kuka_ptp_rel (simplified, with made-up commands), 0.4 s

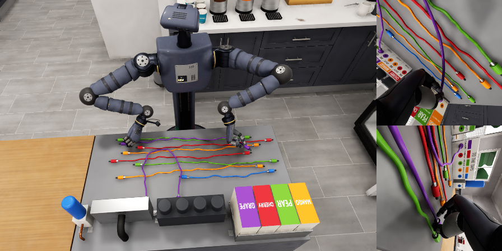R joints 62 69 -116 141 0 -109 75, 319 -383 874, -6 -71 -71, 100 -9 0, 7, tips 15 31 125, 15 63 126, 6 43 75, -10 40 66, -21 39 60. L joints 104 41 -126 128 41 -81 2, 492 245 972, 51 76 -39, -38 61 69, 0, tips 15 -44 122, 15 -61 125, 6 -45 63, -10 -43 56, -22 -41 51. Torso joints 721. Base. Camera 1160 -130 2052, -61 8 -79, 15 99 -2

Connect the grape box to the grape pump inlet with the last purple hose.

R: GRIP(0.0)
R: SET_thumb({thumb_x -0.1, thumb_y 6.5, thumb_z 0.0})
R: SET_index({index_x 0.6, index_y -7.9, index_z -0.1})
L: GRIP(0.5)
L: SET_thumb({thumb_x 1.8, thumb_y -5.9, thumb_z -7.9})
L: SET_index({index_x 1.9, index_y 5.5, index_z -9.0})
